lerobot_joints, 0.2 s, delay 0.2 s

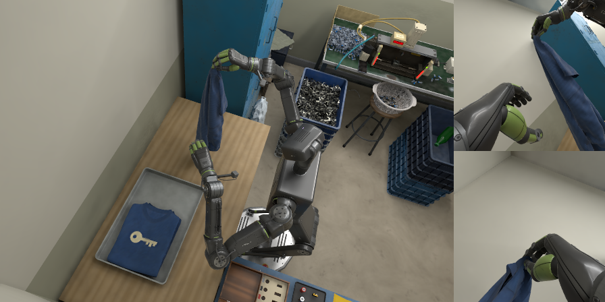R joints 129 49 -68 94 -113 53 -140, 500 -173 1589, 83 32 -46, 43 17 89, 0, tips 17 48 121, 24 59 126, 4 53 124, -12 50 122, -28 52 109. L joints 71 48 -32 119 80 -51 23, 461 78 1332, 39 -65 -66, -49 46 -74, 62, tips 15 -7 125, 21 -85 126, 4 -85 125, -12 -86 122, -27 -87 109. Torso joints 470. Base. Camera 237 773 2490, 9 -53 -84, -95 -30 9
{"right_j1.pos": 129.4, "right_j2.pos": 49.1, "right_j3.pos": -68.4, "right_j4.pos": 94.4, "right_j5.pos": -112.9, "right_j6.pos": 53.1, "right_j7.pos": -139.6, "right_grip.pos": 0, "right_thumb_x.pos": 17.2, "right_thumb_y.pos": 48.5, "right_thumb_z.pos": 120.6, "right_index_x.pos": 24.0, "right_index_y.pos": 59.2, "right_index_z.pos": 126.2, "right_middle_x.pos": 4.0, "right_middle_y.pos": 53.3, "right_middle_z.pos": 124.1, "right_ring_x.pos": -12.3, "right_ring_y.pos": 50.1, "right_ring_z.pos": 121.9, "right_little_x.pos": -28.1, "right_little_y.pos": 52.4, "right_little_z.pos": 109.5, "left_j1.pos": 71.3, "left_j2.pos": 48.3, "left_j3.pos": -31.7, "left_j4.pos": 119.4, "left_j5.pos": 80.3, "left_j6.pos": -50.8, "left_j7.pos": 23.4, "left_grip.pos": 65, "left_thumb_x.pos": 15.2, "left_thumb_y.pos": -7.4, "left_thumb_z.pos": 124.8, "left_index_x.pos": 20.9, "left_index_y.pos": -85.1, "left_index_z.pos": 125.6, "left_middle_x.pos": 4.2, "left_middle_y.pos": -84.6, "left_middle_z.pos": 125.3, "left_ring_x.pos": -12.4, "left_ring_y.pos": -85.8, "left_ring_z.pos": 121.6, "left_little_x.pos": -27.0, "left_little_y.pos": -86.6, "left_little_z.pos": 108.8, "t1.pos": 469.8, "forward.pos": 0.0, "left.pos": 0.0, "turn_left.pos": 0.0}

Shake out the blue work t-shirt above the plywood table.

{"right_j1.pos": 129.7, "right_j2.pos": 46.8, "right_j3.pos": -70.2, "right_j4.pos": 94.7, "right_j5.pos": -121.3, "right_j6.pos": 55.4, "right_j7.pos": -133.8, "right_grip.pos": 0, "right_thumb_x.pos": 18.8, "right_thumb_y.pos": 69.0, "right_thumb_z.pos": 109.4, "right_index_x.pos": 19.9, "right_index_y.pos": 38.2, "right_index_z.pos": 117.2, "right_middle_x.pos": 4.6, "right_middle_y.pos": 47.1, "right_middle_z.pos": 121.0, "right_ring_x.pos": -12.3, "right_ring_y.pos": 50.0, "right_ring_z.pos": 121.9, "right_little_x.pos": -27.9, "right_little_y.pos": 53.2, "right_little_z.pos": 109.5, "left_j1.pos": 65.7, "left_j2.pos": 47.0, "left_j3.pos": -30.2, "left_j4.pos": 124.0, "left_j5.pos": 66.3, "left_j6.pos": -48.5, "left_j7.pos": 45.3, "left_grip.pos": 58, "left_thumb_x.pos": 15.2, "left_thumb_y.pos": -12.8, "left_thumb_z.pos": 124.8, "left_index_x.pos": 20.9, "left_index_y.pos": -81.3, "left_index_z.pos": 125.6, "left_middle_x.pos": 4.2, "left_middle_y.pos": -82.2, "left_middle_z.pos": 125.3, "left_ring_x.pos": -12.4, "left_ring_y.pos": -85.3, "left_ring_z.pos": 121.6, "left_little_x.pos": -27.0, "left_little_y.pos": -86.6, "left_little_z.pos": 108.7, "t1.pos": 469.9, "forward.pos": 0.0, "left.pos": 0.0, "turn_left.pos": 0.0}
